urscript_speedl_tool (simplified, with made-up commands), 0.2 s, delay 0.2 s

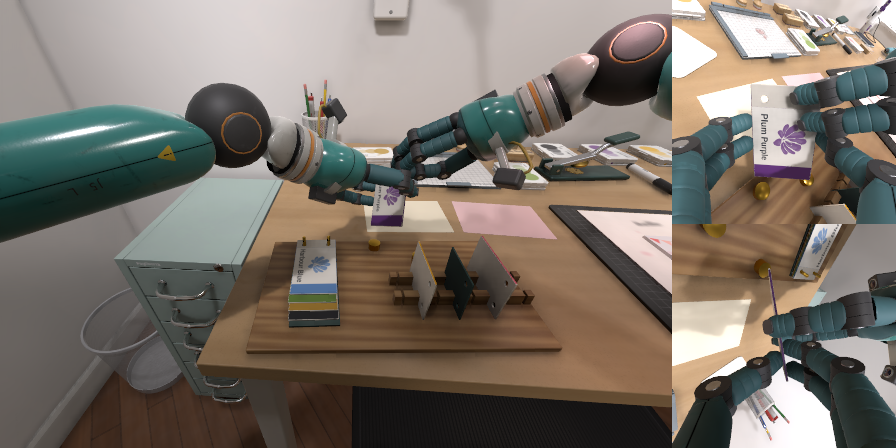R 98 166 372, -73 60 33, -68 -61 -41, 0, tips 0 -9 145, 12 6 147, -12 8 147. L 74 196 364, 73 52 45, 67 -40 -62, 56, tips 0 37 146, 12 -36 147, -12 -36 147. Base. Head -1 35. Camera 285, 0 57 82, 100 0 0

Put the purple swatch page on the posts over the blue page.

right: speedl(in_tool([0.000, 0.000, 0.000, 0.00, 0.00, 0.00]), a=5)
right: rq_move(245)
right: set_thumb([0.000, -0.018, 0.002])
right: set_index([0.000, 0.019, 0.002])
right: set_middle([0.000, 0.022, 0.001])
left: speedl(in_tool([0.000, 0.000, 0.000, 0.00, 0.00, 0.00]), a=5)
left: rq_move(175)
left: set_thumb([0.000, 0.000, 0.000])
left: set_index([0.000, 0.000, 0.000])
left: set_middle([0.000, 0.000, 0.000])
set_base([0.000, 0.000, 0.00])
set_head([0.00, 0.00])
